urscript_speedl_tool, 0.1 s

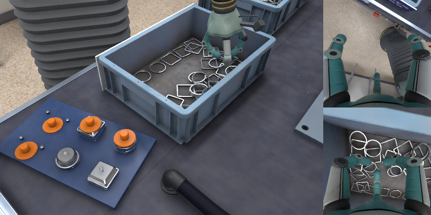R 181 476 639, 18 98 -7, -89 13 -45, 29, tips 0 -22 133, 19 11 133, -20 12 133. L 97 169 1255, 0 100 0, 22 0 -98, 142, tips 0 82 147, 71 -41 147, -71 -41 147. Base. Camera 546, 0 73 69, 100 0 0

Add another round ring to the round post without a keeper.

speedl(in_tool([-0.060, 0.085, -0.014, -0.03, -0.17, -0.71]), a=5) # right
rq_move(214) # right
set_thumb([0.000, 0.016, 0.001]) # right
set_index([-0.033, -0.020, 0.000]) # right
set_middle([0.033, -0.020, 0.000]) # right
speedl(in_tool([0.000, 0.000, 0.000, 0.00, 0.00, 0.00]), a=5) # left
rq_move(0) # left
set_thumb([0.000, 0.000, 0.000]) # left
set_index([0.000, 0.000, 0.000]) # left
set_middle([0.000, 0.000, 0.000]) # left
set_base([0.000, 0.000, 0.00])
